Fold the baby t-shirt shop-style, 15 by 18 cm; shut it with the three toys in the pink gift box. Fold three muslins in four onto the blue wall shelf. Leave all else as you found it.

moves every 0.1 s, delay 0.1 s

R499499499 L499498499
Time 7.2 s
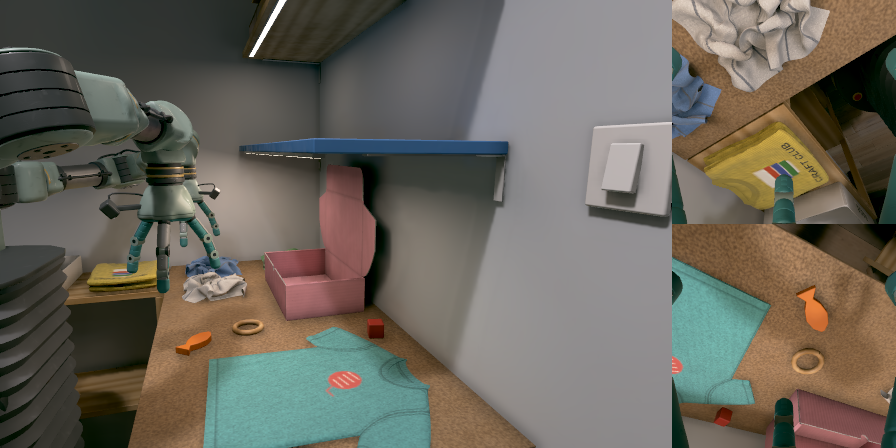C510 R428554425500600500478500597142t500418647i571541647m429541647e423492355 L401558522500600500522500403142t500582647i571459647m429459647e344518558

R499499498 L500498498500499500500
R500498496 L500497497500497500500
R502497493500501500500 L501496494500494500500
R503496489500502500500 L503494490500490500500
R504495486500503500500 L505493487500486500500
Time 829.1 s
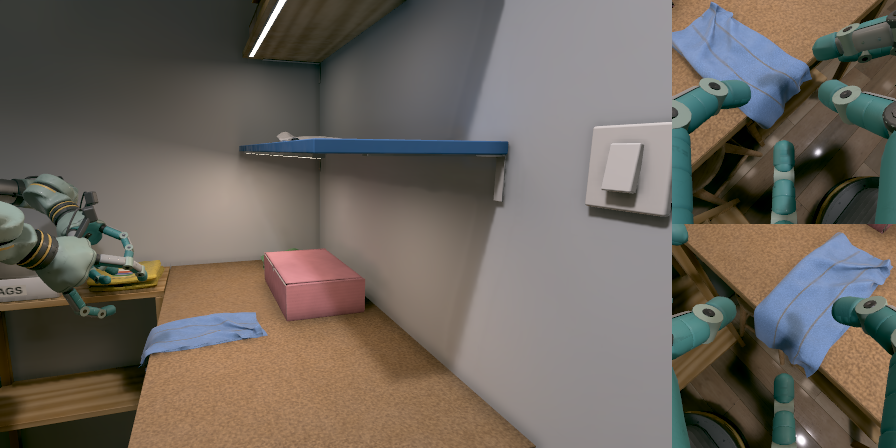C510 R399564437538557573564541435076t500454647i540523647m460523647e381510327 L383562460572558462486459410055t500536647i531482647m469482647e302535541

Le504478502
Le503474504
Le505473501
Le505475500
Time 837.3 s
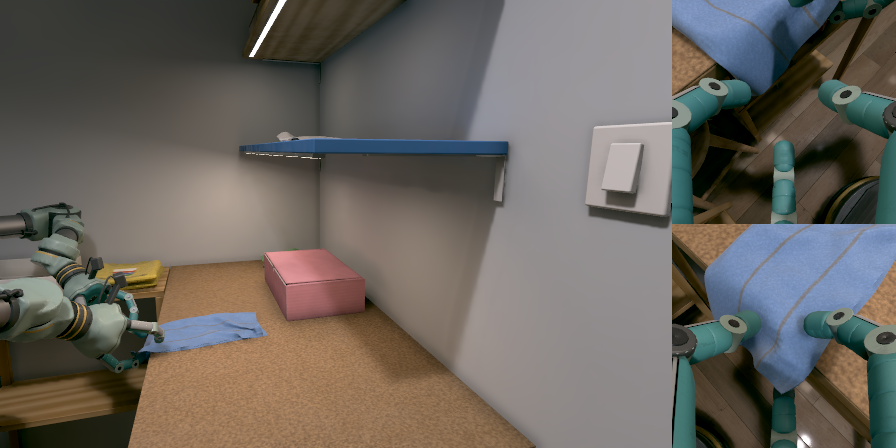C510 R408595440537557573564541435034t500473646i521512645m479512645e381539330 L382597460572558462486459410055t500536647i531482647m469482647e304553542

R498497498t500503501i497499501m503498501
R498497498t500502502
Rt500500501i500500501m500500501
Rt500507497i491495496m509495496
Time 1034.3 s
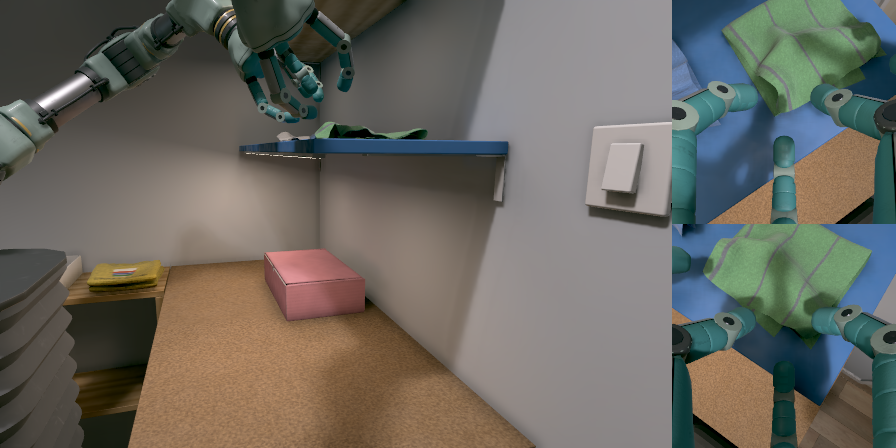C510 R493482392547568557545537419047t500469647i527516647m473516647e448453291 L486482422570569481511464407045t500531647i527485647m474485647e391456477

R494493504498501501500i501500500 L496493494
R496496502 L497496497
L498498498
hold
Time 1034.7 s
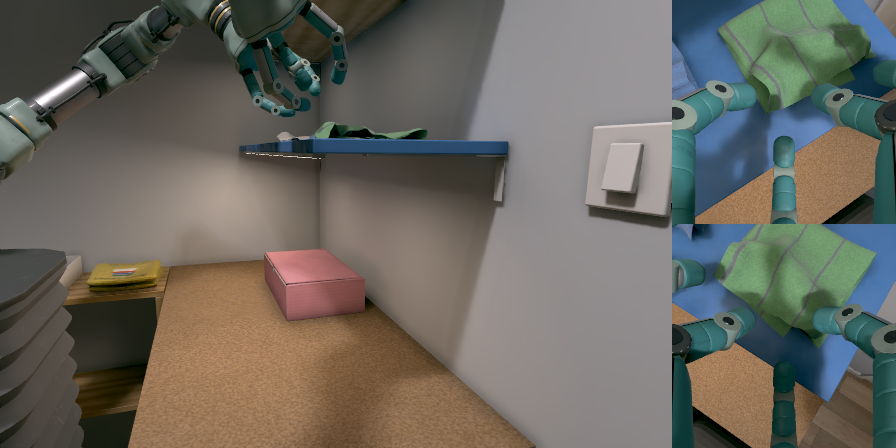C510 R492481393547569555544536418047t500468647i528516647m473516647e447451293 L485480421570569482512464408046t500531647i527484647m474485647e391455475

R499499500
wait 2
R500499500 L501499500
R503499501501500500500i498499500m501500500 L504499499t500499500i498501500m502501500
R507499502502500499500t500504499i494497498m505497498 L508499498500500499500i499501500m501500500
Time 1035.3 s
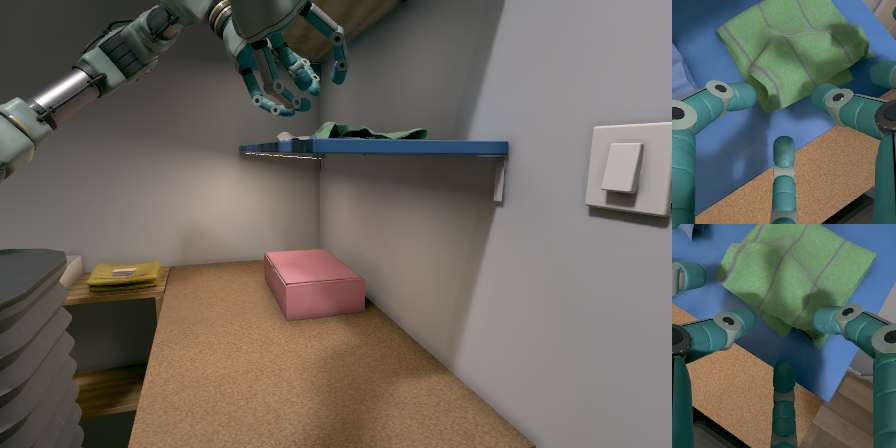C510 R492481393547569555544536418047t500468647i528516647m473516647e447451293 L485480420570569482512464408046t500531647i527484647m474485647e391454475

R511500503502500498500t500503500i498499500m502499500 L512499498500500498500m501501500
R514500503502499498500t500504499i495497498m505497499 L515499498499501497500t500499500i499501500
R515501504502499498500t500501501i500500501m500500501 L516499498499501496500m501501500
R515501504503499498500t500502499i496498499m503498499 L515499499t500496499i494503498m506503498
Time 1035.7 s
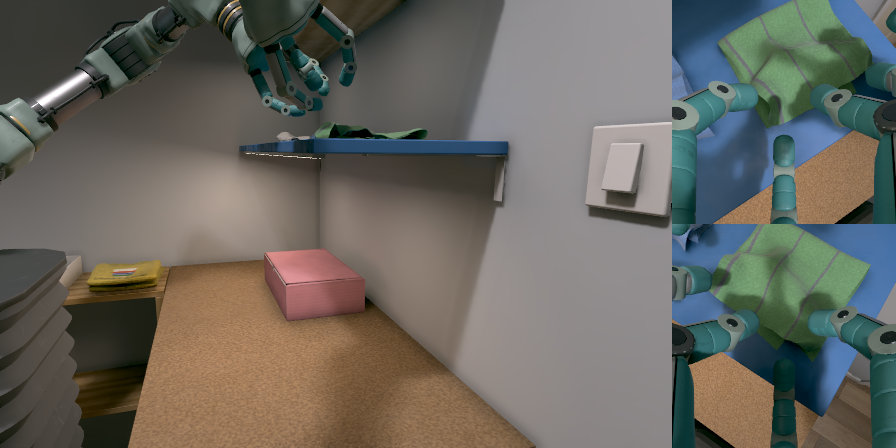C510 R496481394547567557545537419040t500472646i524514646m476514646e449453294 L490480420571568481511463408043t500530647i526485647m475486647e394455474

R515502505503499498500t500500501i501501501m499500501 L514500500499501497500t500498500i498501500m501500500
R516502504503499498500 L514500501499501497500t500497499i496502499m504502499
R517503505502499498500i501500501m499500501 L514502502499501496500t500501501i501499501m499499501
R516504505502499498500t500501500i501500500 L513504502500501497500t500500501
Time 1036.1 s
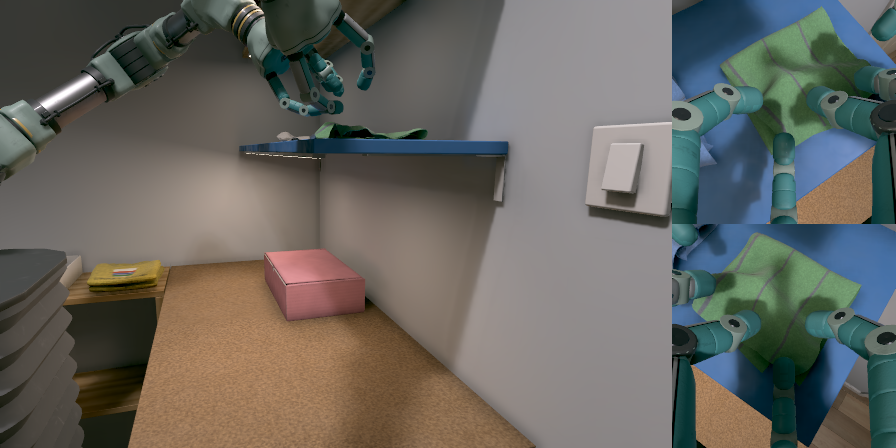C510 R503482396548564560547539421038t500472647i523513646m476513646e452456295 L496480420574565480508462408037t500527646i523487646m477487646e397458473

R514506504502499498500t500501500 L511507502500501497500
R508507502 L506509501500501498500e505507501
R503508500 L501511501
R498508500 L496511500
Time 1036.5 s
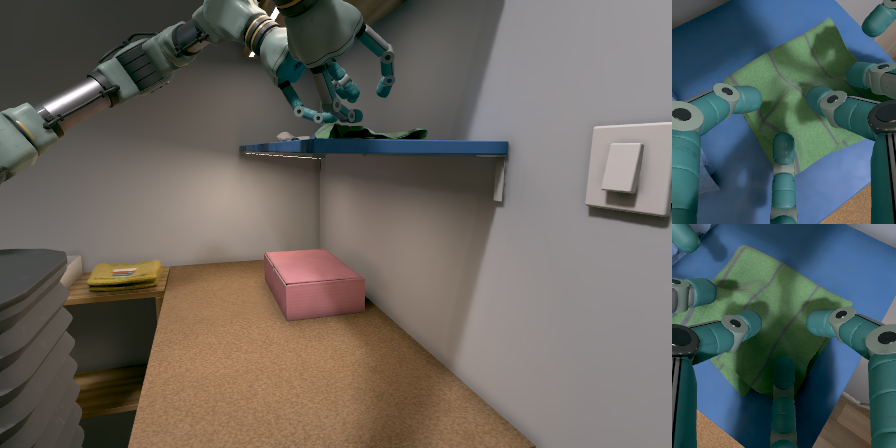C510 R509485398549562562549539422038t500473647i524513646m476513647e455460296 L501483421575562478506461408038t500527647i523487647m477487647e400461473

R496509499 L493512499
R496508499 L493510499
R497505499 L495507499
L497504499
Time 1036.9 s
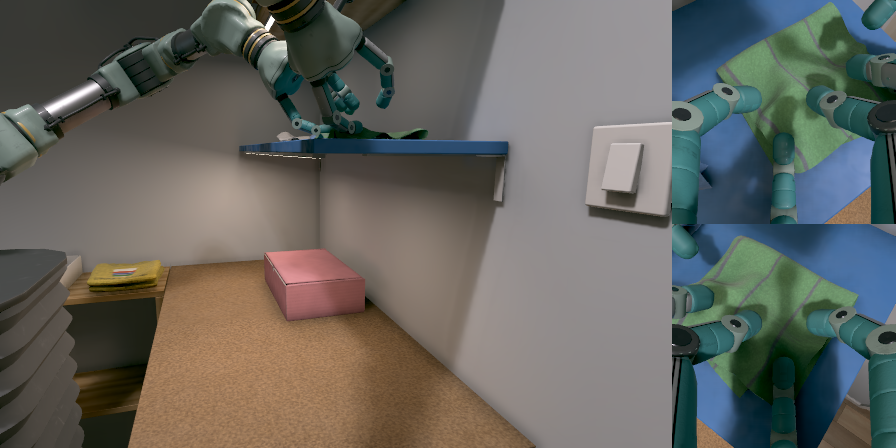C510 R508488398549562562549539422038t500473647i524513646m476513647e455461296 L500488421576562478505461408038t500527647i523486647m477486647e399462475

hold
hold
hold
R498496499 L498495500
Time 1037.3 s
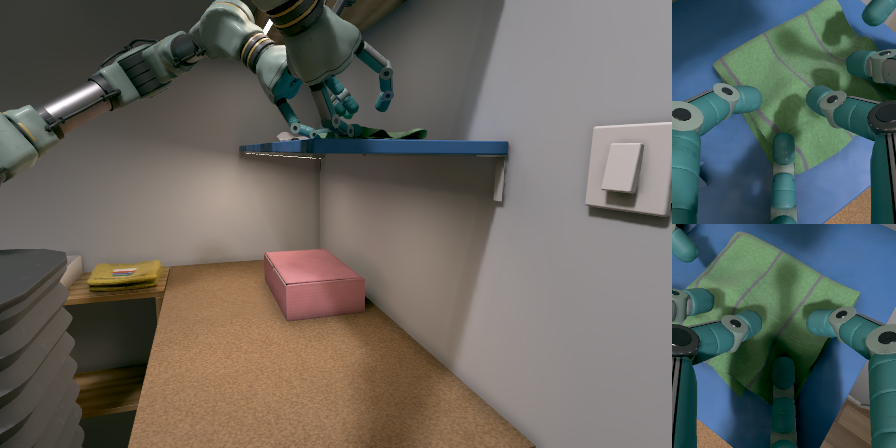C510 R508489398549562562549539422038t500473647i524513646m476513647e455461295 L499489420576562478506461408038t500527647i523486647m477486647e399462476

R498492499 L498492500m499500500
R498487499 L497487500
R496485498t500499500i501501500m499501500 L496484499t500501500i501499500
R492485497499500501500e494490503 L492483499500500501500
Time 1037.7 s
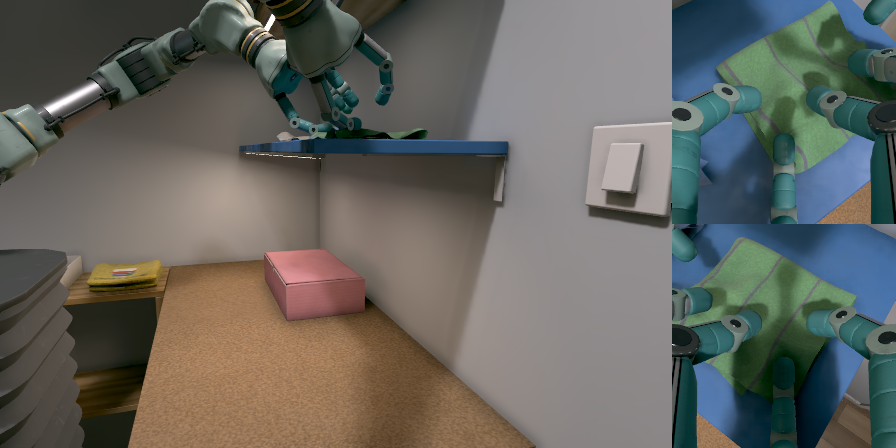C510 R508486398549562562549540422038t500473647i524513646m476513647e455461296 L499486421576562478506461408038t500527647i523486647m476486647e398462475

R488486495498501502500t500498500i501501500e493488503 L488485499501499503500t500502500i502499500m498499500
R485488494496501502500t500498500i501501500m499501500 L485488500501498504500
R483491494496502503500t500498500i502501500m498501500 L484490500501498505500t500502500i502499500m498499500
R483494493496502503500i501501500 L483493500501499505500
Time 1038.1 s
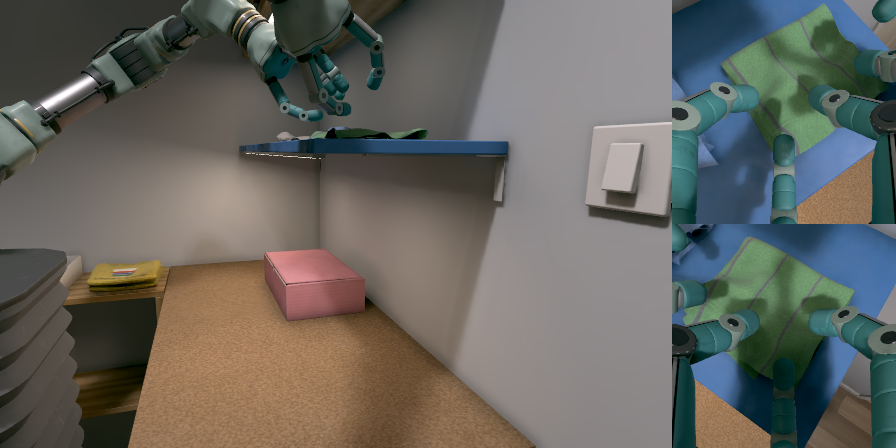C510 R504482396548565559547538420042t500471647i525514646m475514647e452456295 L495481420574565480508462408042t500529647i525485647m475486647e396458474

R484496493497502503500 L484495501501499504500
R486498494497501502500 L486497501501499503500
R490498496 L490498501501499503500
R494499498499500501500 L494498500
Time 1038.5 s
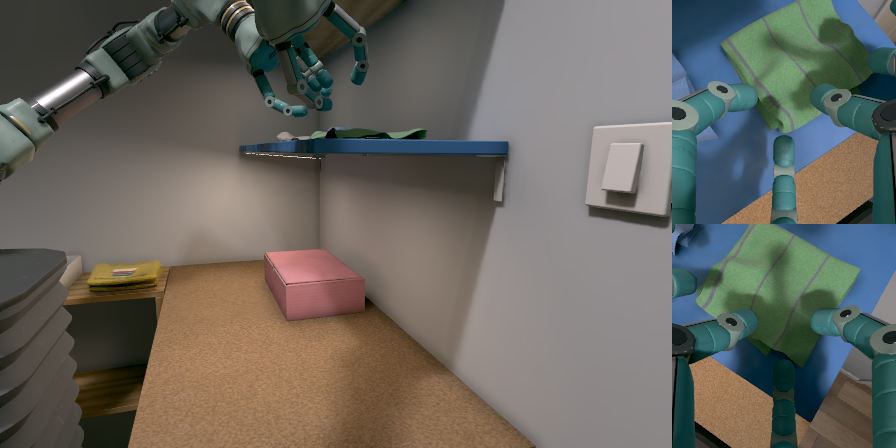C510 R498481393547569555544536418044t500470647i526515646m474515647e449453295 L489480421570569482512464408044t500530647i526485647m474485647e393455474

hold
hold
hold
L498499500 B500503500
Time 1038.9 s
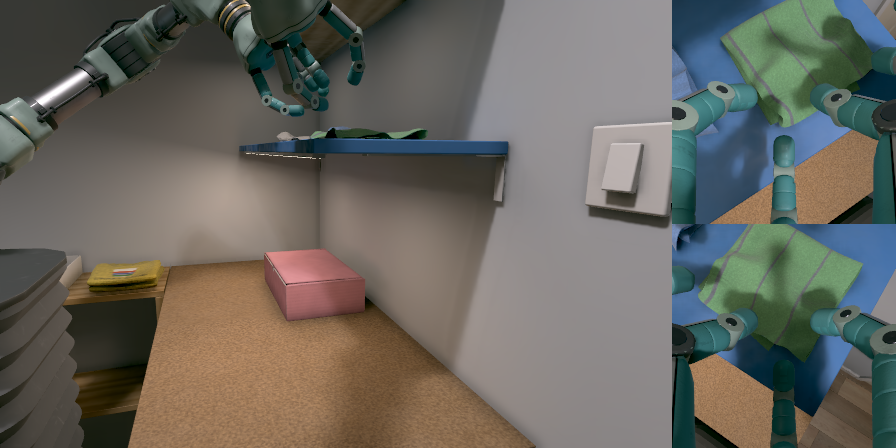C510 R498481393546569555544536418044t500470647i526515646m474515647e449452294 L489480421569570482512464407044t500530647i526485647m474485647e393454473

B500513500
B500527500
B500540500
B500550501
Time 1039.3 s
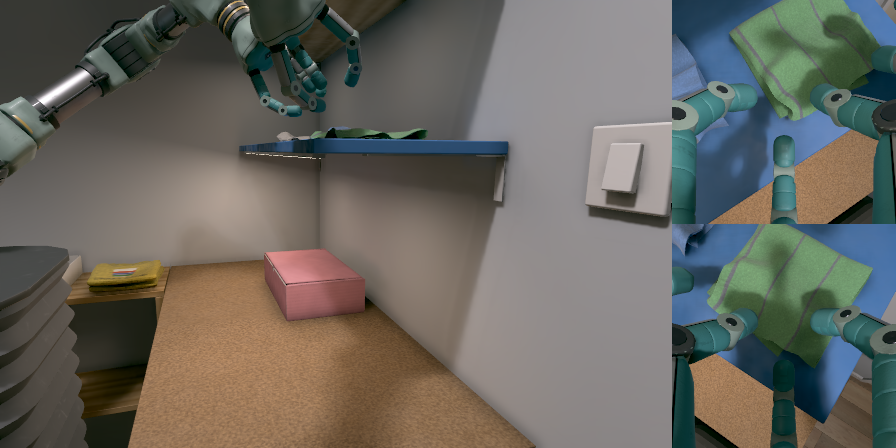C510 R496481398546569556544537418044t500470647i526515646m474515647e447452300 L487480426569570483512465407044t500530647i526485647m474485647e391454479

B500557501
B500559501
B500557500
B500550500
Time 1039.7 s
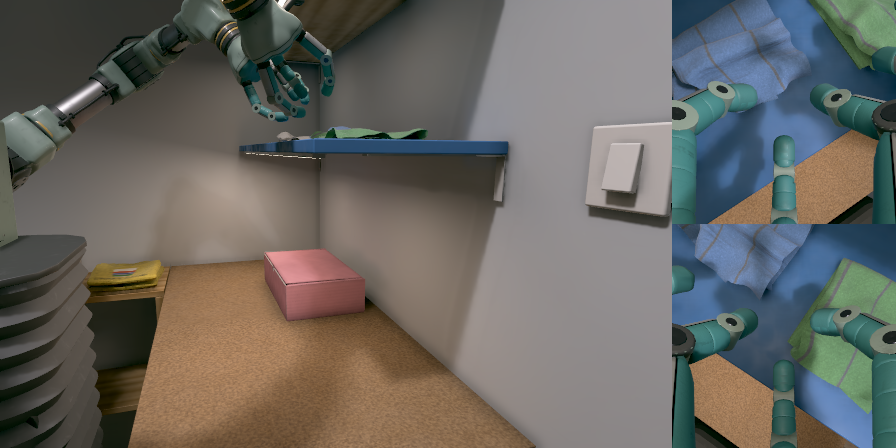C510 R487481425546570555544536418044t500470647i526515646m474515647e440452323 L478480453570570482513464408044t500530647i526485647m474485647e383455502

B500540500
B500529501
B500515500
R500499495
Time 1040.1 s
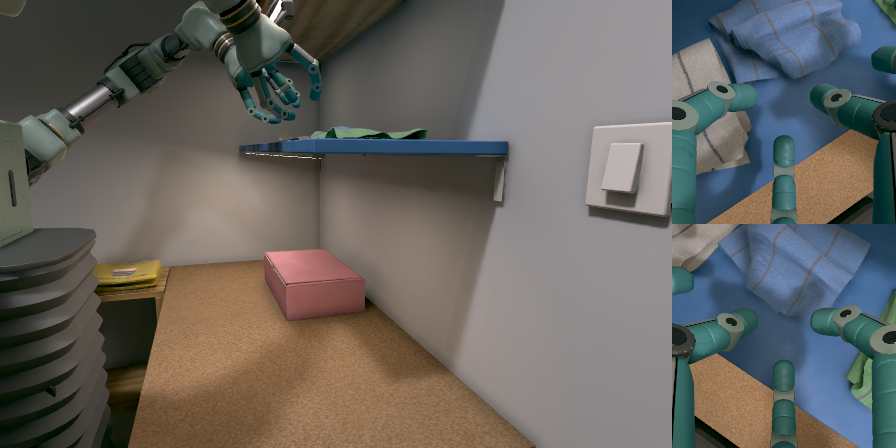C510 R482481440546570555544536418044t500470647i526515646m474515647e434453339 L473480468570570482512464408044t500530647i526485647m474485647e378454518

hold
hold
hold
hold
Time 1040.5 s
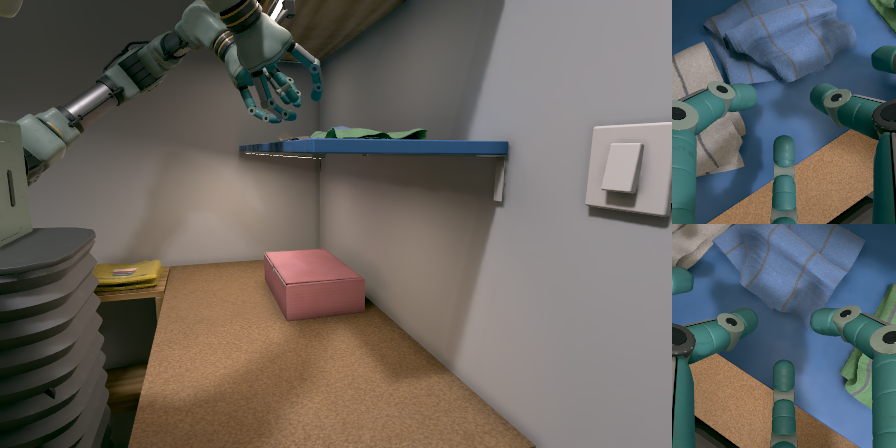C510 R483481438546569555544537418044t500470647i526515646m474515647e434453340 L474480466569570483512465407044t500530647i526485647m474485647e378454519

hold
hold
hold
hold
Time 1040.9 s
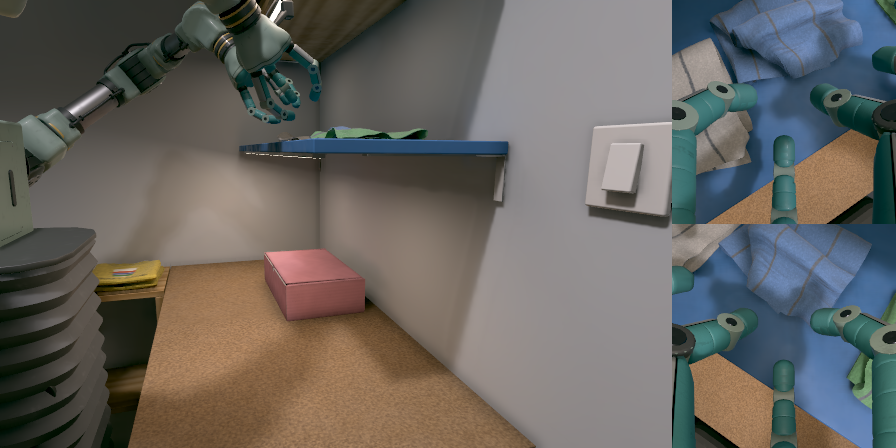C510 R482481440546569555544536418044t500470647i526515646m474515647e434452340 L473480468570570482512464408044t500530647i526485647m474485647e377454520

hold
hold
L499499499
L500500498
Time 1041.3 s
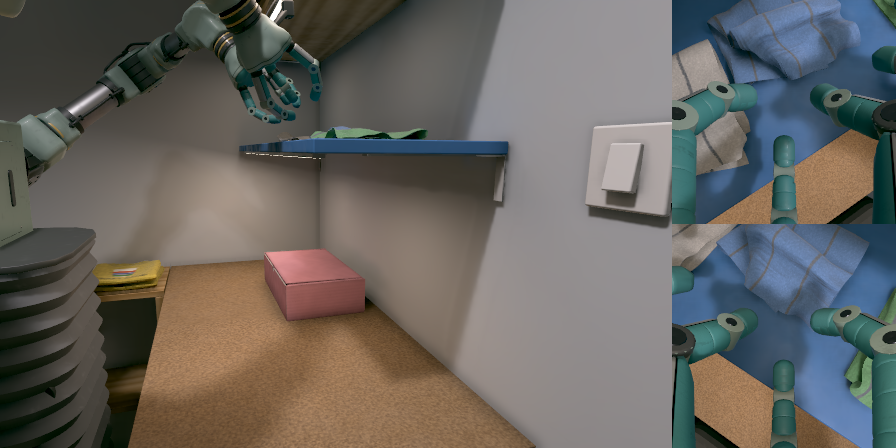C510 R482481439546569555544536418044t500470647i526515646m474515647e434452340 L473480467570570482512464407044t500530647i526485647m474485647e378454519

R499499498 L503502495
R499500497m501500500 L505503493t500499500i499501500m501500500
R499500496501500499500 L507505491
R499500495 L508505490500499500500
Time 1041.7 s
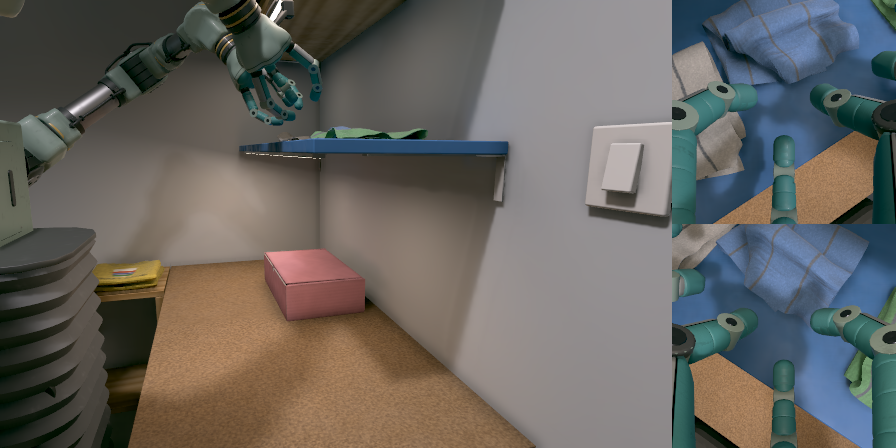C510 R482481439546569555544536418044t500470647i526515646m474515647e434453340 L475481465569570482513464407043t500530647i526485647m474485647e379455518

R499500495501499499500 L509506490
R499500495501499499500t500501500i499499500 L509506491500499501500t500499500i499501500m501501500
R498500496 L509507492
R498500496501500499500m501499500 L509507492
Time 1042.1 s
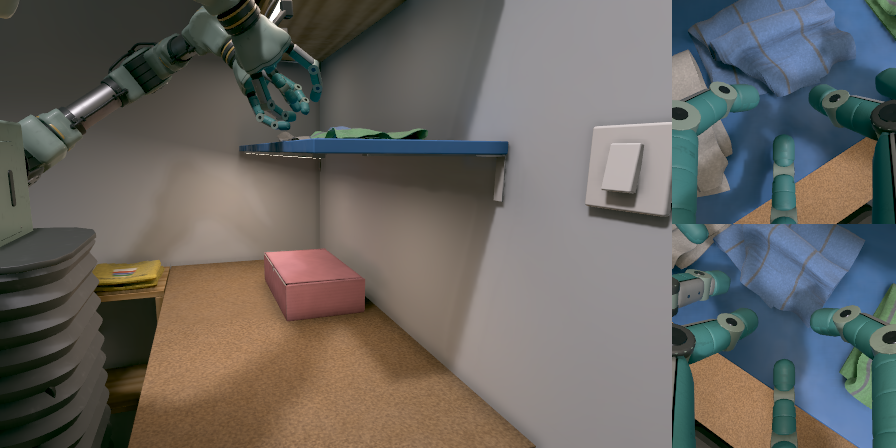C510 R483482437547568557545537419043t500471647i525515646m474515647e434454338 L479484462569570483514464408041t500529647i525486647m475486647e383455515

R498500495501499499500 L509508493500499500500
R499500494502499498500t500501500 L508509493
R499501493502499498500 L509509493501499501500
R498501494502499498500 L509509493501499501500t500499500i499500500m501500500
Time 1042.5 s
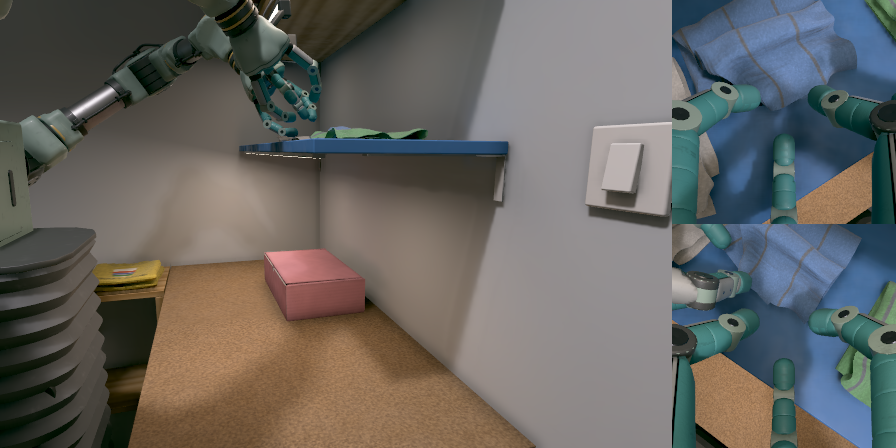C510 R483482435548566559547537420041t500472647i525514646m475514647e434455334 L483488459569571484515465408040t500528647i524486647m476486647e388457511

R499501494 L510507495
R499501495501499500500 L510506496500499501500t500498500m501501500
R499501497 L512503498i499501500m501501500
R499501498 L512501499t500497500i497502500m503502500
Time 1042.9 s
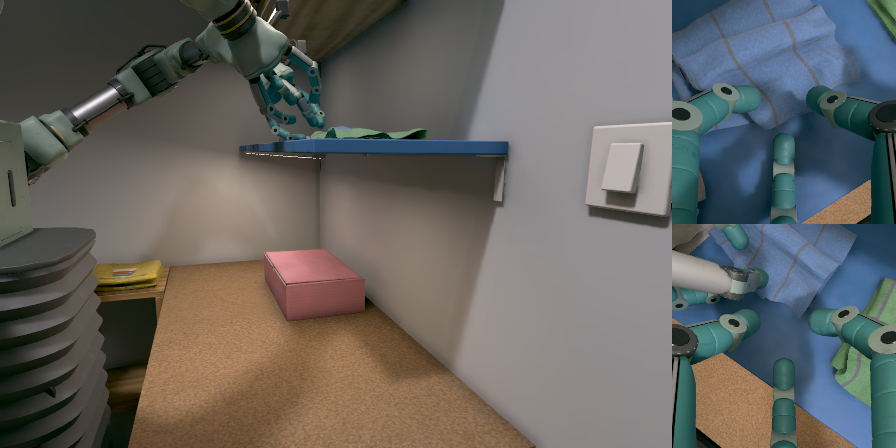C510 R483483433547564560548538421041t500472647i525514646m475514647e434457331 L487491457568572485517466408038t500527647i524486647m477487647e391457509

L512500500t500495498i495503498m504502498
R499500499 L510499501t500491497i490505496m509505497
L506499501t500489496i487507495m512507495
L502498501500500499500t500492497i491505496
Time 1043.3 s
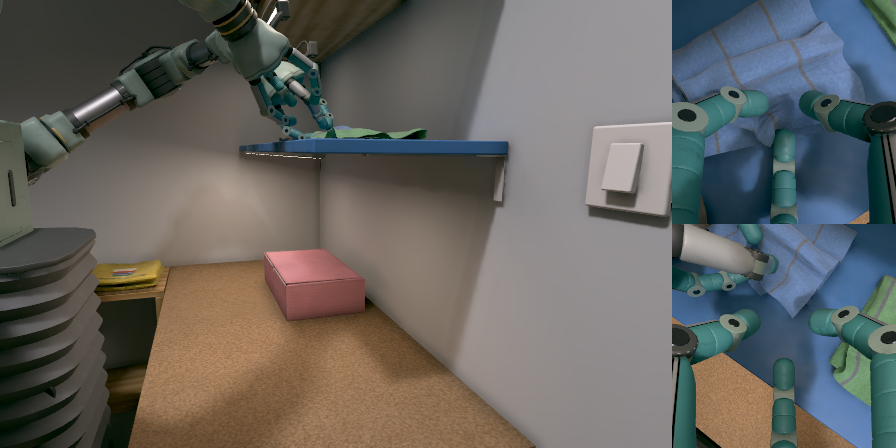C510 R483484432547564560548539421041t500472647i525514646m475514647e434457331 L492491457567572485517466408023t500519645i517490644m483490644e394459506

Lt500505502i505497503m495497503
hold
Lm491495504
Lt500503501
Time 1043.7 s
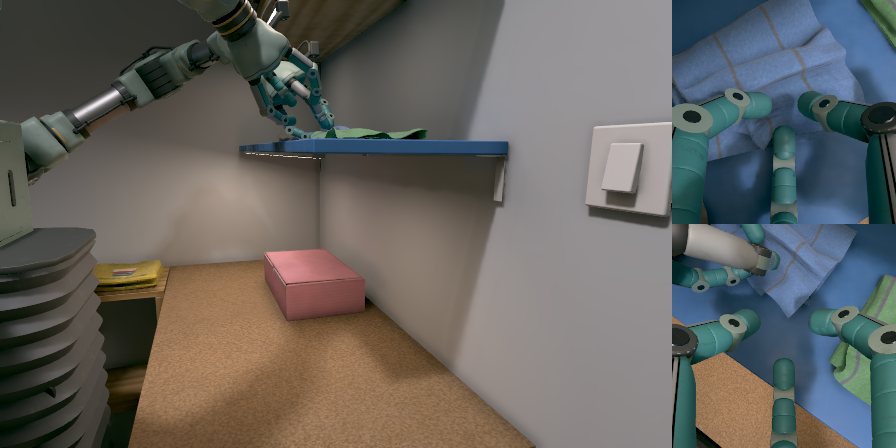C510 R483483432547564560548538421041t500472647i525514646m475514647e434457330 L492491457568572485517466408027t500522646i518489646m482489646e395459506

hold
hold
Li501500500
R498498501 L498499501
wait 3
L499499501500499501500t500499500i499500500m501501500
L499499501500498502500t500500501i500499500m501500500
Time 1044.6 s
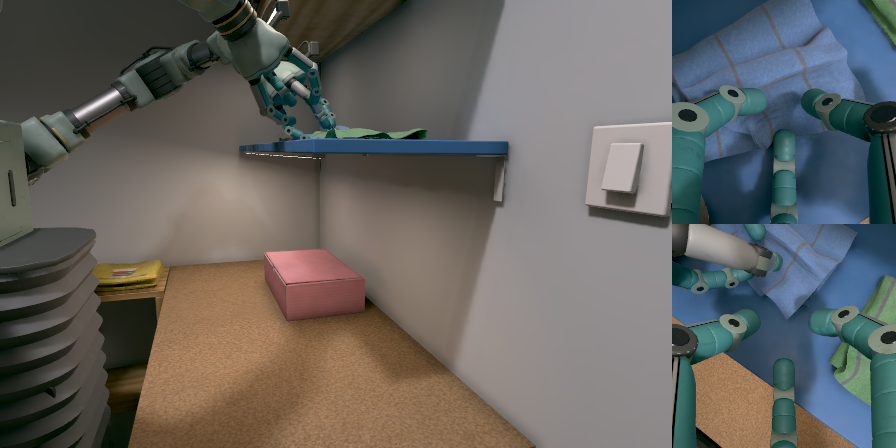C510 R483483432547564560548538421041t500472647i525514646m475514647e434457331 L492491457568572485517466408030t500523646i520489646m480489647e395459506

L499500500501497503500t500496499i495503498m505503498
L500500500501495505500t500497500i498502500m503501500
L500501500501494505500t500496498i496503498m505503498
L499501500501494505500t500491496i490506495m510506495
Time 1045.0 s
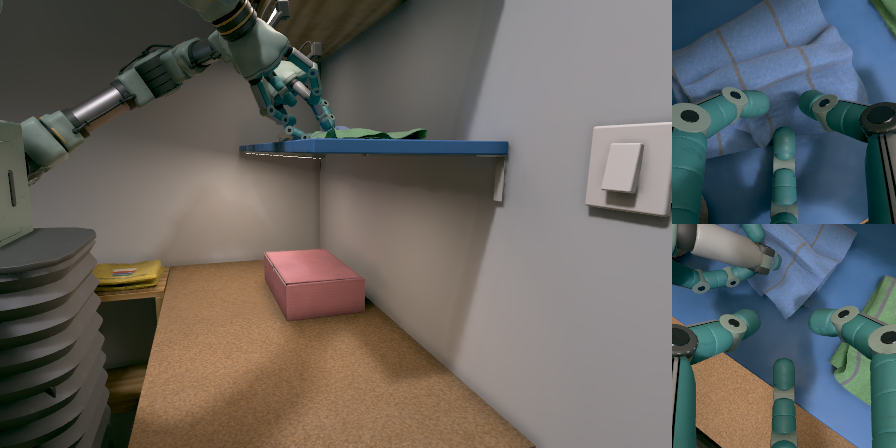C510 R483483433547564560548538421041t500472647i525514646m475514647e434457331 L493492458565575489522467408023t500520646i517490646m483491646e396458503

L499501501500495504500t500499500i500500501m500500501
L499500501500495504500t500496499i495503498m505503498
L499500502500496503500t500503502i503498503m497498503
L499501501501497502500t500500501i499500500m501500500
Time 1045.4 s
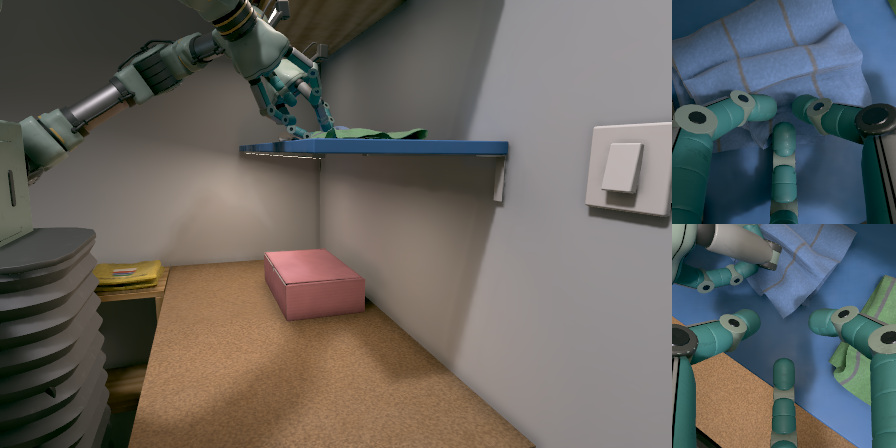C510 R483483432547564560548538421041t500472647i525514646m475514647e434457331 L493493458561579494530469410014t500516645i513493644m488493645e397457499

Lt500493498i491505496m509505496
Lt500497501i499501501m502501501
L499500501t500498501i500500502
Lt500500502i502499503m498499503
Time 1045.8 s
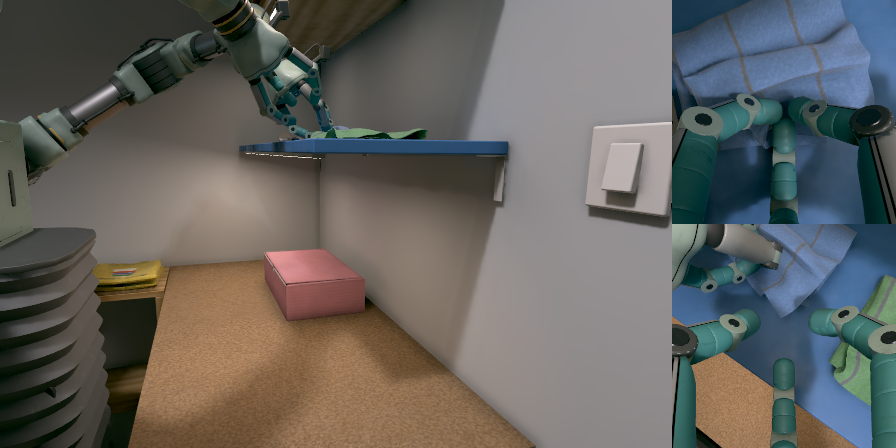C510 R483483432547564560548538421041t500472647i525514646m475514647e434457331 L493493458560580496533470411003t500511644i508495643m493496643e398457497

L499500501t500497501i499501502m500500502
L500499501t500497499i497502499m503502499
Lt500491496i489506494m511506494
L500500500t500495500i496502500m504502500
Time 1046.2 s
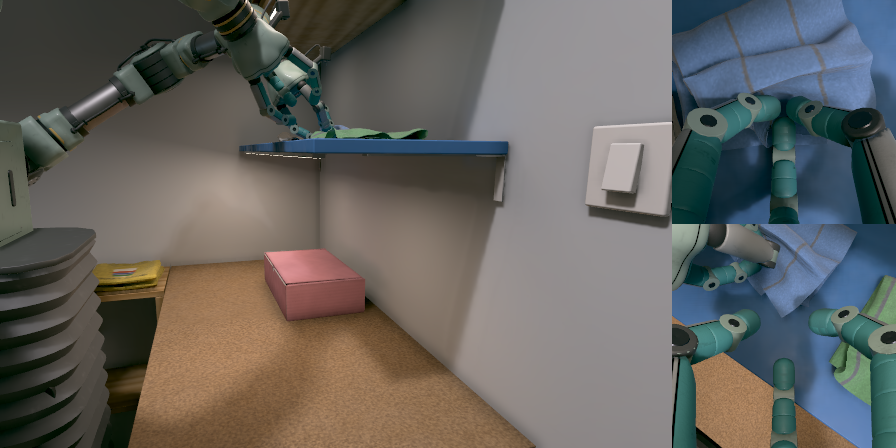C510 R483483432547564560548538421041t500472647i525514646m475514647e434457331 L494494458560580496533470410005t500510646i510495646m492495646e398457497

Lt500498502m501501502
Lt500497501m502501501
Lt500494500i496502500m504503500
Lt500493499i495503500m505503500
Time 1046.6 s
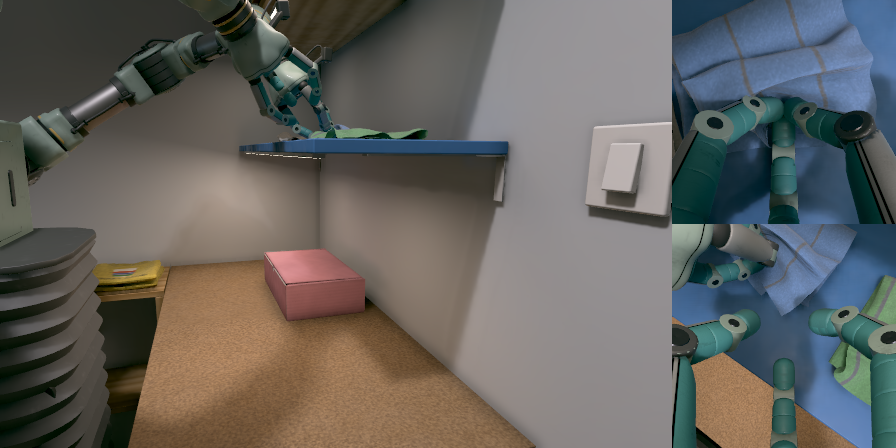C510 R483483432547564560548539421041t500472647i525514646m475514647e434457331 L494494458560580496533470410000t500508648i508496647m494496647e398457497

Lt500493499i494503499m506504499
R499499501 Lt500493498i492504498
Lt500488494i488507493m512508493
Lt500479488i477513484m522514484
Lt500472481i469518473m531519473
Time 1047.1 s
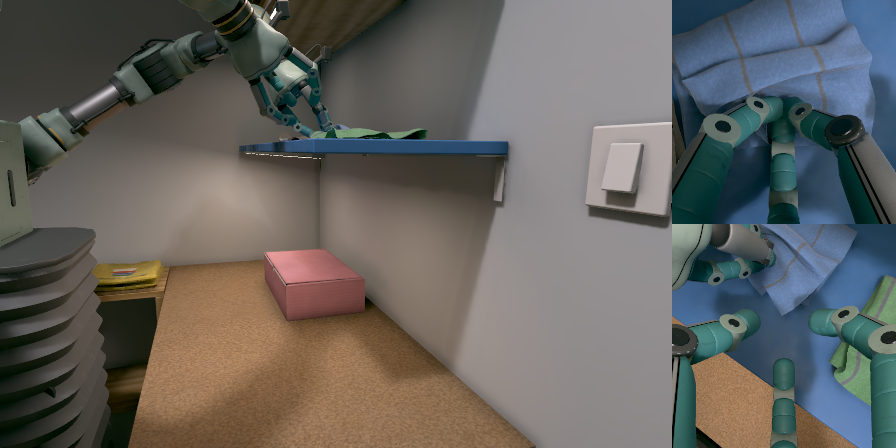C510 R483483433547564560548538421041t500472647i525514646m475514647e434457331 L494494458560580496533470410000t500505649i506496649m495496649e398457497

Lt500471480i468519471m533520470
Lm532520471
Lm532520471
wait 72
L498497501499501498500
L497495501499502496500
L496492501499504495500
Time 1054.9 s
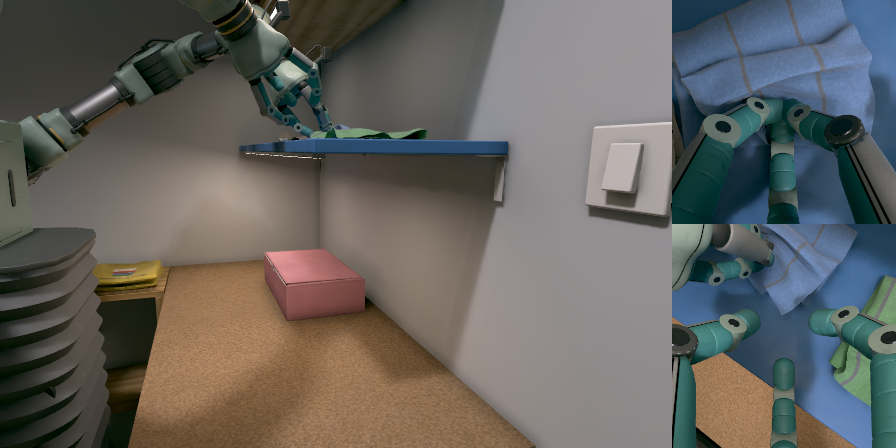C510 R483483432547564560548539421041t500472647i525514646m475514647e434457331 L494494458560580495533470410000t500505648i506496648m495496649e398457497

L495491501500505494500
L494490501499505493500
L493490501499505492500
L492490502499505492500
